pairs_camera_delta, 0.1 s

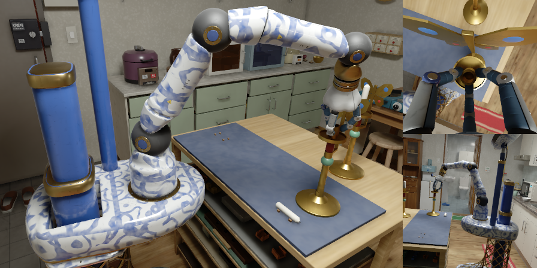R 387 -20 854, 15 70 70, 36 62 -70, 25, tips 0 -23 147, 16 10 146, -18 9 145. Base. Camera 1410, 2 -90 -43

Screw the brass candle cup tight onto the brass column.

position x=+0 y=+1 z=+1 rotation rx=+0.5 ry=-0.5 rz=+0.0 grip=-15 thumb thumb_x=+0 thumb_y=+9 thumb_z=-4 index index_x=-8 index_y=-3 index_z=-3 middle middle_x=+7 middle_y=-9 middle_z=-4 | base forward=+0 left=+0 turn_left=+0.0
